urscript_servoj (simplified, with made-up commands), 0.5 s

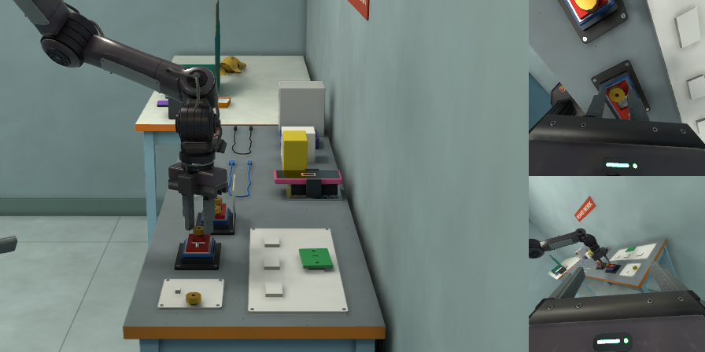R joints -46 69 -18 112 9 45 -124, 306 -183 249, 51 86 -7, 76 -49 -44, 110. L joints 10 41 -19 74 -68 -44 -28, 415 365 51, 0 0 -100, 96 -28 0, 34. Torso joints 929. Base. Camera 963 -1161 651, -25 92 -29, 96 26 0
right: servoj([-0.8014, 1.1984, -0.3082, 1.9534, 0.1545, 0.7781, -2.1588])
right: rq_move(0)
left: servoj([0.1723, 0.7152, -0.3347, 1.2863, -1.1929, -0.7758, -0.4966])
left: rq_move(175)
set_torso([0.929])
set_base([0.000, 0.000, 0.0000])

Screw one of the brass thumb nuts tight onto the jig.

right: servoj([-0.7958, 1.1950, -0.3124, 1.9495, 0.1506, 0.7793, -2.1613])
left: servoj([0.0903, 0.5288, -0.0298, 1.2693, -1.2143, -1.0062, 0.3716])
set_torso([0.931])
